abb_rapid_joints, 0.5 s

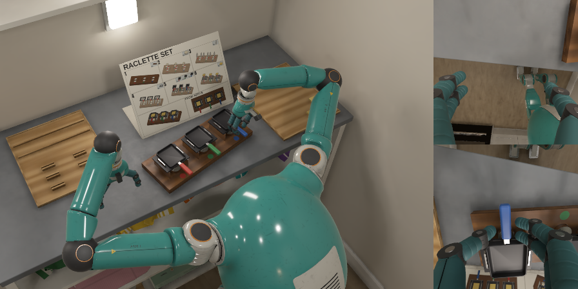R joints 124 88 -68 125 113 -94 -26, 412 -218 99, 4 4 -100, -7 100 4, 28, tips 0 -23 145, 12 22 147, -12 22 147. L joints 123 99 -58 117 -59 110 -41, 391 311 167, -2 -1 -100, -8 -100 1, 115, tips 0 67 145, 12 -66 146, -12 -65 146. Torso joints 347. Base. Camera -436 662 1431, 48 -43 -76, -63 -77 4
T_ROB_R: MoveAbsJ [124.3,87.6,-67.7,125.1,113.0,-94.3,-25.9], vmax, fine, tool0;
T_ROB_R: g_MoveTo 27.6;
T_ROB_R: Set_thumb [0.0,-23.0,145.3];
T_ROB_R: Set_index [11.5,21.6,146.7];
T_ROB_R: Set_middle [-11.5,21.7,146.9];
T_ROB_L: MoveAbsJ [122.7,98.9,-57.9,116.8,-59.4,109.7,-40.8], vmax, fine, tool0;
T_ROB_L: g_MoveTo 115.5;
T_ROB_L: Set_thumb [0.0,67.0,145.4];
T_ROB_L: Set_index [11.5,-65.8,146.4];
T_ROB_L: Set_middle [-11.5,-65.5,146.5];
Set_torso [347.0];
Set_base [0.0,0.0,0.0];

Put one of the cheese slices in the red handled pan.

T_ROB_R: MoveAbsJ [126.4,87.1,-66.0,122.9,115.4,-97.3,-26.1], vmax, fine, tool0;
T_ROB_R: g_MoveTo 27.7;
T_ROB_R: Set_thumb [0.0,-23.2,145.3];
T_ROB_R: Set_index [11.5,21.7,146.6];
T_ROB_R: Set_middle [-11.5,21.8,146.8];
T_ROB_L: g_MoveTo 115.6;
T_ROB_L: Set_thumb [0.0,66.7,145.4];
T_ROB_L: Set_index [11.5,-66.0,146.4];
T_ROB_L: Set_middle [-11.5,-65.4,146.5];
Set_base [0.0,-0.1,0.0];
